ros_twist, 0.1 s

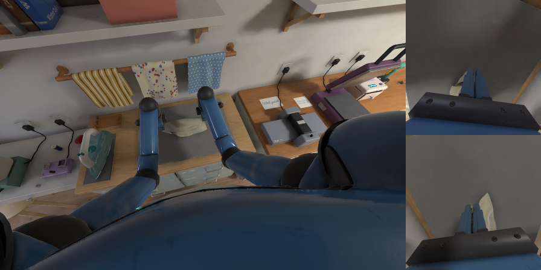R 571 -134 940, 10 0 -100, -99 -4 -10, 7. L 561 126 941, 10 0 -100, 99 4 10, 6. Base. Camera 94 -15 1629, 47 -11 -88, -23 -97 0

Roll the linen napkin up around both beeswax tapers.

right_twist: {linear: {x: 0.077, y: -0.005, z: 0.034}, angular: {x: -0.02, y: -0.23, z: 0.05}}
right_gripper: {position: 0.005}
left_twist: {linear: {x: 0.082, y: -0.008, z: 0.031}, angular: {x: -0.02, y: -0.28, z: -0.04}}
left_gripper: {position: 0.004}
cmd_vel: {linear: {x: 0.000, y: 0.000}, angular: {z: 0.00}}
